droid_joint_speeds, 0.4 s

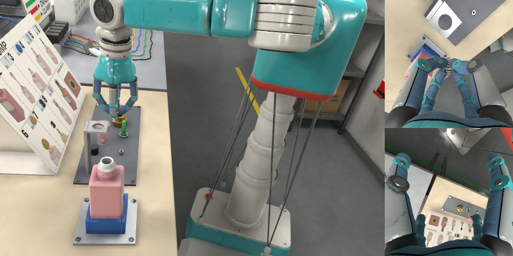R joints 103 26 -54 109 -70 104 -161, 282 -5 358, 0 0 -100, 0 100 0, 126, tips 0 -73 123, 72 0 123, 0 72 123, -72 0 123. L joints 66 100 -71 98 -77 80 -59, 392 544 214, 1 0 -100, 32 -95 0, 11, tips 0 10 123, 11 0 123, 0 -14 123, -13 0 123. Torso joints 469. Base. Camera 136 1101 591, 12 -82 -56, -96 -24 14

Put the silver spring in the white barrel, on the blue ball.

[0.00, 0.00, 0.00, 0.00, 0.00, 0.00, 0.00, 0.00, 0.000, 0.000, 0.000, 0.000, 0.000, 0.000, 0.000, 0.000, 0.000, 0.000, 0.000, 0.000, -0.12, 0.23, 0.02, -0.58, 0.19, 0.12, -0.80, 1.00, 0.000, 0.000, 0.000, 0.000, 0.000, 0.000, 0.000, 0.000, 0.000, 0.000, 0.000, 0.000, 0.000, 0.000, 0.000, 0.000]
